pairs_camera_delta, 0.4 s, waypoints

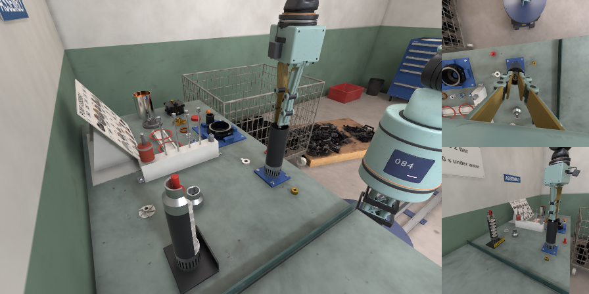R 184 -94 633, 1 83 55, 28 53 -80, 17. Base. Camera 508, -1 -83 -55

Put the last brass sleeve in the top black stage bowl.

position x=+0 y=+7 z=+4 rotation rx=+0.0 ry=+0.0 rz=+0.1 grip=-5 | base forward=+0 left=+0 turn_left=+0.0
